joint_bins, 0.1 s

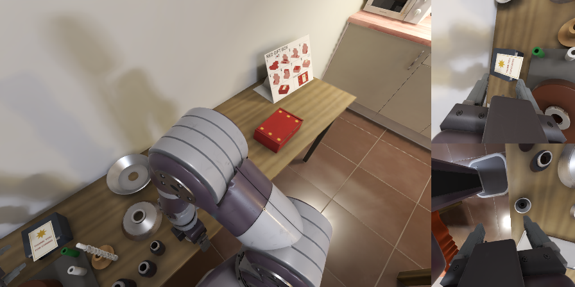R joints -12 6 34 127 6 22 -83, 258 -139 183, -17 0 -99, 99 -1 -17, 86. L joints 22 48 12 88 -94 -32 -21, 607 280 184, 58 -34 -74, -76 10 -65, 60. Torso joints 780. Base. Camera 107 -82 844, 42 -44 -79, -73 -68 -1

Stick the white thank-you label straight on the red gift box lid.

128 128 128 128 128 128 128 233 126 135 137 120 150 124 105 164 128 128 128 128
